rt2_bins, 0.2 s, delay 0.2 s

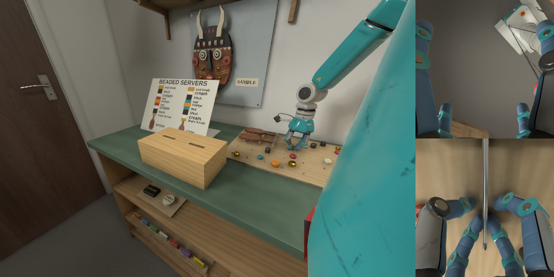R 198 -680 821, 0 1 -100, -56 -83 -1, 16, tips 0 -21 124, 21 0 123, 0 8 121, -7 0 121. L 453 162 1274, 0 0 -100, 0 -100 0, 126, tips 0 73 123, 73 0 123, 0 -73 123, -73 0 123. Base. Head -49 26. Camera 137 -69 1101, 59 -68 -44, -75 -66 0

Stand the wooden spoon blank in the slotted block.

0 128 128 136 127 129 128 226 128 129 127 127 128 127 128 126 128 128 128 128 128 128 128 128 128 128 0 128 128 128 128 128 128 128 128 128 128 128 128 128 128 128 128 128
